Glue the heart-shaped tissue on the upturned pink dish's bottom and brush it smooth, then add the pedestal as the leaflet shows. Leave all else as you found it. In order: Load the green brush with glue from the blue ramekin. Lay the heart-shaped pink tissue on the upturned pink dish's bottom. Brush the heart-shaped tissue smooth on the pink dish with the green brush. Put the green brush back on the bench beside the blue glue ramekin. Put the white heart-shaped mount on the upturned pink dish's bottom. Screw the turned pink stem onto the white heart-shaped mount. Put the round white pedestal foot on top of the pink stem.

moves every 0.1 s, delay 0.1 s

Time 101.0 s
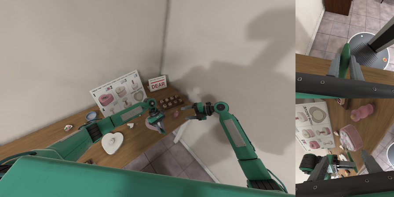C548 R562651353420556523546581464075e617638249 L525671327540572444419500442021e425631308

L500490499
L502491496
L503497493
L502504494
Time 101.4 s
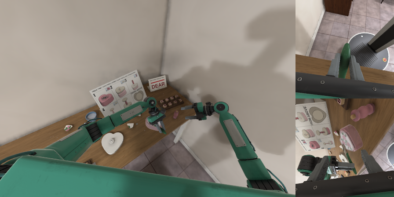C548 R562651353420556523546581464075e617638249 L526668326540572444419500442021e425631308

L500508498
L499507500
hold
L499495499
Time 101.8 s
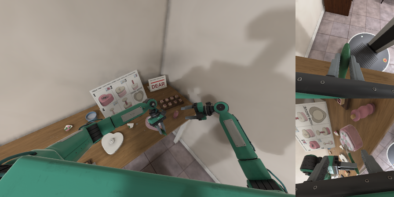C548 R562651353420556523546581464075e617638249 L526671325540572444419500442021e425632307

L499488498e501500500
L498484497
L498484496
L498489497
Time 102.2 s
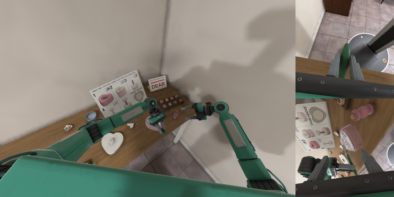C548 R562651353420556523546581464075e617638249 L526667325540572444419500442021e425632307

hold
hold
hold
L495504500
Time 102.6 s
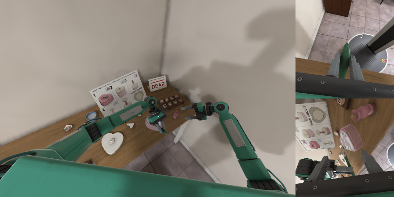C548 R562651353420556523546581464075e617638249 L526665324540572444419500442021e424631308

L491510500
L492513500
L495514499
L498510499
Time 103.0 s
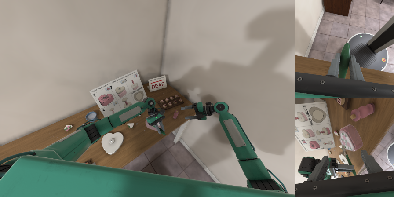C548 R562651353420556523546581464075e617638249 L524668325540572444419500442021e423632307

L499504499
L500495499
L499490499
L501491497
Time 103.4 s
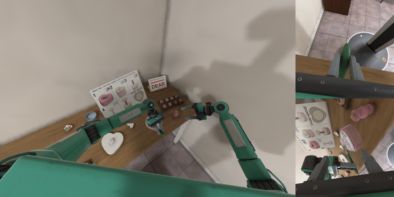C548 R562651353420556523546581464075e617638249 L523671324540572444419500442021e423632306

L502497494
L502504495
L500508498
L499507499
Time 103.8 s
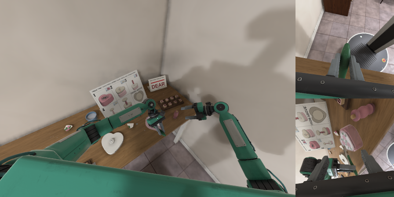C548 R562651353420556523546581464075e617638249 L524670323540572444419500442021e423632306

hold
L499495499
L499487499
L499482498
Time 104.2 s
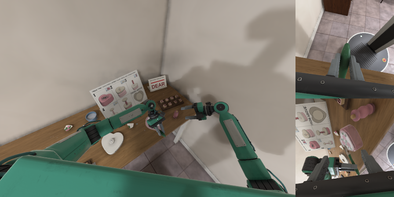C548 R562651353420556523546581464075e617638249 L524671323540572444419500442021e423633306

L499481497
L499488497
L499495498
hold
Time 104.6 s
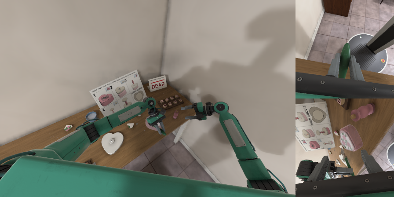C548 R562651353420556523546581464075e617638249 L524664322540573444419500442021e422631307

hold
L496492499
L492485500500499501500e496499501
L483491502500494505500
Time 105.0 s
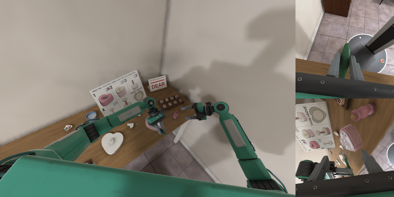C548 R562651353420556523546581464075e617638249 L524663322540572444419500442021e421631307

L473502502499489509500
L466508503499487510500
L463511504499487511500
L462511505499487511500
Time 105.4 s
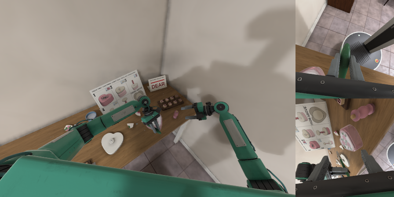C548 R562651353420556523546581464075e617638249 L513662324539577449428491431021e412630305

L462510505499487512500
L463509504499487512500
L463508504499487511500e477495490
L463506504499487511500e478495490
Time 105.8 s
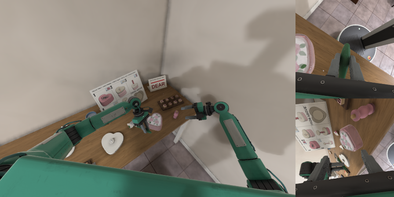C548 R562651353420556523546581464075e617638249 L497667326534582455447478418021e400628301

L463504504499487511500
L466502504500486510500
L470501504501485509500
L471500504501485508500
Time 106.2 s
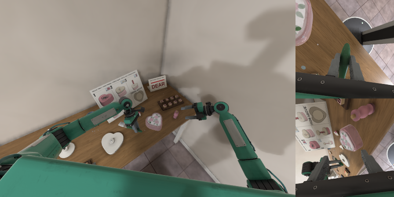C548 R562651353420556523546581464075e617638249 L481669329530587461469470410021e389625297

L471499504501485508500
L472498504501485508500
L472497504501485508500
L471496504501485508500
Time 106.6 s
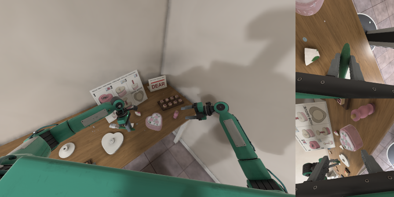C548 R562651353420556523546581464075e617638249 L469669331526591469495469405021e380621292

L471496503501485509500
L472496503501485509500
L472495504501484508500
L471495504501484508500
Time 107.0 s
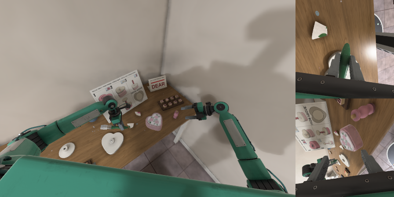C548 R562651353420556523546581464075e617638249 L456668333521595476521472406021e372616288

L471496503501485508500e488492490
L471496504502485507500
L471496504503484507500
L472496504503484506500
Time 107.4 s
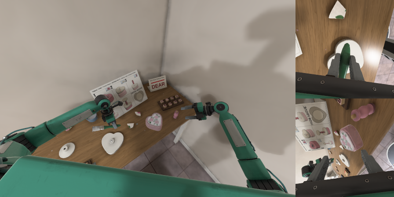C548 R562651353420556523546581464075e617638249 L443667335515597482546477414021e365611283

L472496505504484505500
L472496505504484504500
L472496505504483504500
L471496505504483504500
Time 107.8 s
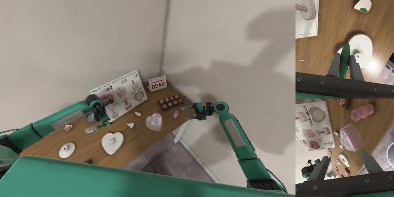C548 R562651353420556523546581464075e617638249 L430665338510599490568486428021e359605278

L471497505504484504500
L472497505504484504500
L472498505504484504500
L472499506504483505500
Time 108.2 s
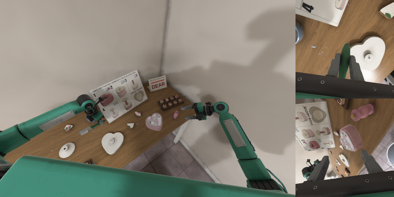C548 R562651353420556523546581464075e617638249 L418664340506600498584494447021e353599273

L472500506504483505500
L472502506505484504500
L472503505505484504500
L472504506505484503500
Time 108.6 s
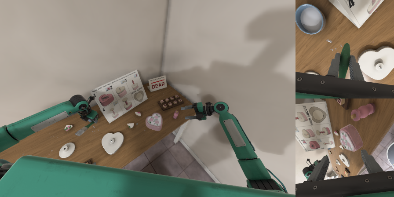C548 R562651353420556523546581464075e617638249 L405665343498600505595503470021e349593268

L472505507506484501500
L472506507507484500500
L473507507507484500500
L473509507507484500500
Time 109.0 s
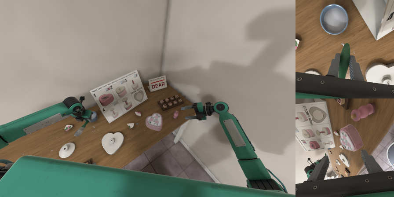C548 R562651353420556523546581464075e617638249 L392667347494599513600507495021e347589265

L473510508507484500500
L472511508507484500500
L472512508507484501500
L473512507507484501500
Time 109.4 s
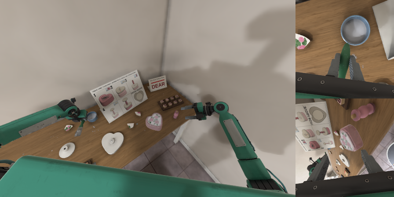C548 R562651353420556523547581464075e617638249 L380673351490597521598506520021e345587262

L473512507508484500500
L473512507507484500500
L474512507507485501500
L480513506506487501500
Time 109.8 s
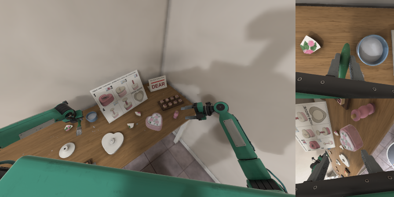C548 R562651353420556523547581464075e618638249 L368679355483595528590503545021e346589260

L486514504504491500500
L492518501502495500500
L497521500
L500518499
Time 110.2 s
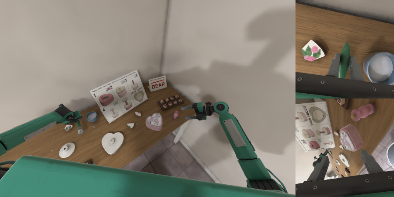C548 R562651353421556523547581464075e618638249 L360686357479593531582500557021e348595259

L501512499
L501508499
L501506499
L500503499
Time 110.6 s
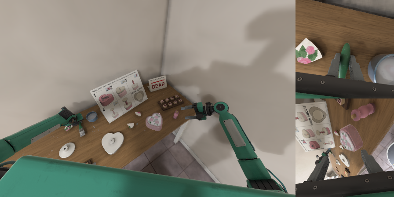C548 R562651353421556523547581464075e618638249 L360693357478593531582500557021e350600260

hold
hold
hold
hold
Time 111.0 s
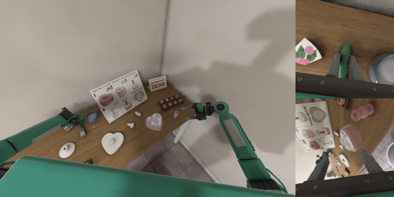C548 R562651353421556523547581464075e618638249 L360694357478593531582500557021e351601260

L501498499
L502498499
L502498499
hold
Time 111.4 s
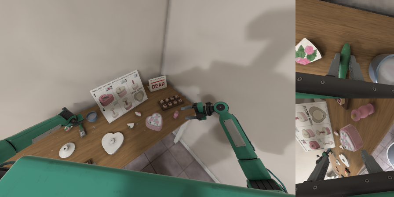C548 R562651353421556523547581464075e618638249 L360694357478593531582500557021e351601260

hold
L501499499500500500517
hold
hold
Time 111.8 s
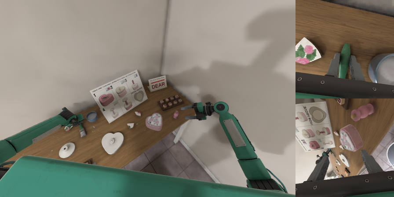C548 R562651353420556523547581464075e618638249 L361694357478593531582500557034e351601260

hold
L501493498
L503483495
L505473492
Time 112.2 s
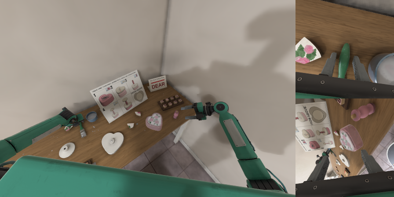C548 R562651353421556523547581464075e618638249 L361693357478593531582500557038e350600260

L507466490
L510466488500502499500
L515473488499505498500
L521483488498508496500
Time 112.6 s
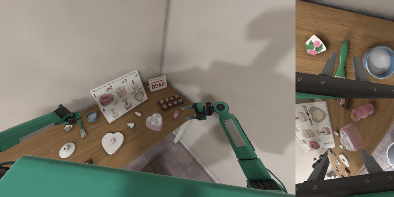C548 R562651353420556523546581464075e617638249 L364680353479593532583499556038e345588258

L525494488497512493500
L527500488497515492500
L528501487497516492500
L529501487498516492500
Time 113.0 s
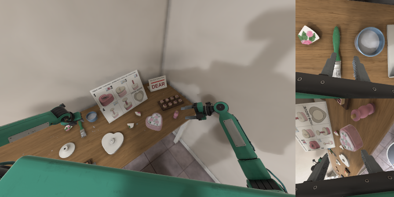C548 R562651353420556523547581464075e617638249 L374676348493595531591494541038e343580257

L531499487499516491500
L531498486500516491500
L530497486501516491500
L531496486502515491500
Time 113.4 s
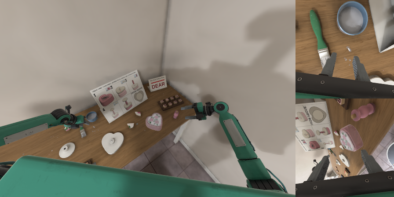C548 R562651353420556523547581464075e617638249 L387677343512595528597482518038e342577257

L531494486502515491500
L531493486503515490500
L531492486505514490500
L531491486506514490500
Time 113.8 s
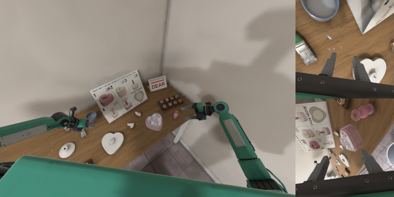C548 R562651353420556523547581464075e617638249 L400675337532591526595468495038e341574256

L530489486507513491500
L530488486508513491500
L530486487508513490500
L529485487510511490529
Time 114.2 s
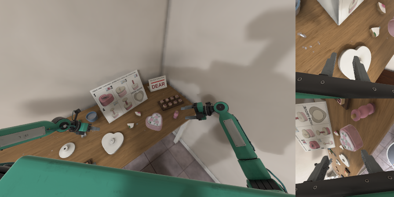C548 R562651353420556523547581464075e617638249 L414670331550582527586457472038e341571256

L527485488512510491500
L526484489514509493537
L525484489516507494500
L521486489517505497500
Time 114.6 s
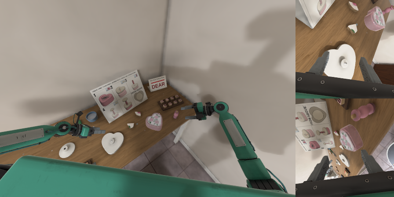C548 R562651353420556523547581464075e617638249 L426664326565570531574453452075e340568255

L516489489517503500500
L511494489515502504500
L504500488512501508500
L500503489510501510500
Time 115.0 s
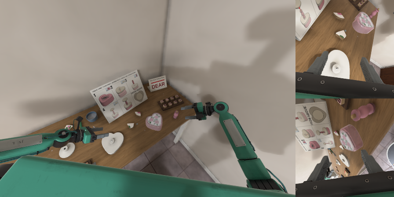C548 R562651354420556523546581464075e617638249 L433660322566561543571467438075e340568253

L497508486506501512500
L494513482503501515500
L492515478501503516500
L492515476498505516500
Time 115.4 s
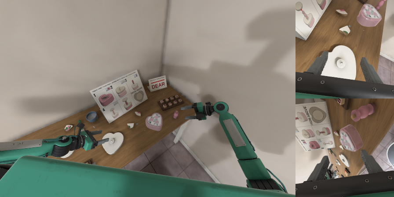C548 R562651353420556523546581464075e617638249 L432664316555567549574487434075e340565256

L493513478497505513500
L495509484498504510500
L497504490499503506500
L499501495
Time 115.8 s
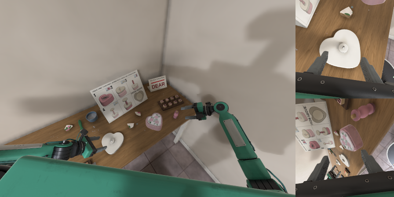C548 R562651354420556523547581464075e617638249 L429669308544578544571499430075e340566256

hold
hold
L504505503500500500495
L507511508500500500486
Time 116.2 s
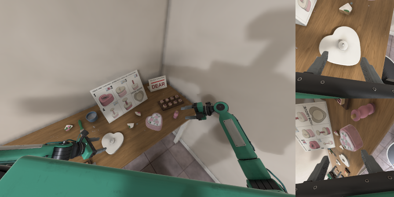C548 R562651354420556523547581464075e617638249 L428670307543579543570500429075e340565256

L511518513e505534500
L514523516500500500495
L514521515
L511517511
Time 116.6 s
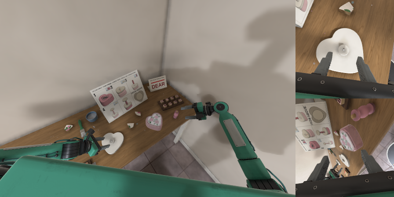C548 R562651354421556523547581464075e617638249 L433678313543579543570500429056e342579256

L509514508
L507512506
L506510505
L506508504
